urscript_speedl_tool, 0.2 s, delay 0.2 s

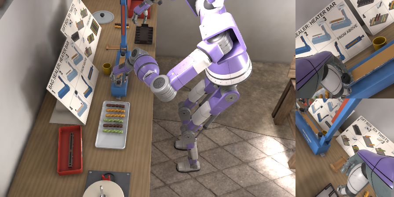R -10 1108 1696, 0 100 0, -92 0 -38, 34, tips 16 22 124, 24 71 125, 6 71 125, -10 40 66. L -112 1168 1210, -1 100 -1, 100 1 -3, 33, tips 14 -25 124, 24 -74 126, 6 -72 126, -10 -40 66. Base. Camera 2032, 3 74 68, 100 -4 0

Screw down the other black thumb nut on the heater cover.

speedl(in_tool([0.000, 0.000, 0.000, 0.00, 0.00, 0.00]), a=5) # right
rq_move(165) # right
set_thumb([0.000, 0.000, 0.000]) # right
set_index([0.000, 0.000, 0.000]) # right
set_middle([0.000, 0.000, 0.000]) # right
set_ring([0.000, 0.000, 0.000]) # right
speedl(in_tool([-0.199, -0.002, -0.002, 0.00, 0.00, 0.00]), a=5) # left
rq_move(177) # left
set_thumb([0.000, 0.000, 0.000]) # left
set_index([0.000, 0.000, 0.000]) # left
set_middle([0.000, 0.000, 0.000]) # left
set_ring([0.000, 0.000, 0.000]) # left
set_base([-0.001, -0.001, 0.00])
